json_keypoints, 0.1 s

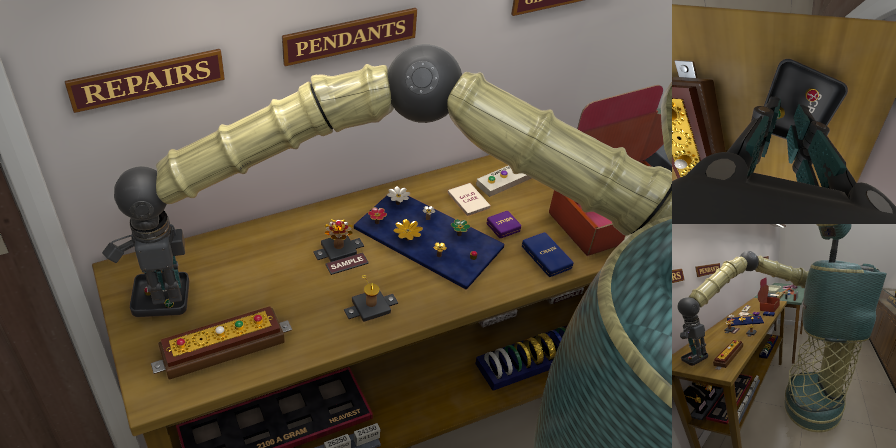R 844 245 47, -1 0 -100, 78 -62 0, 21. Base. Camera -14 701 1095, 49 -52 -70, -73 -68 -1
{"arm": {"points": [844.7, 245.0, 166.7, 827.8, 257.4, 46.7, 860.2, 231.6, 46.7]}, "base": [0.0, 0.0, 0.000]}

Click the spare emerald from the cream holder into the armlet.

{"arm": {"points": [844.3, 245.7, 173.4, 827.3, 258.1, 53.5, 859.8, 232.3, 53.4]}, "base": [-0.1, 0.0, 0.000]}
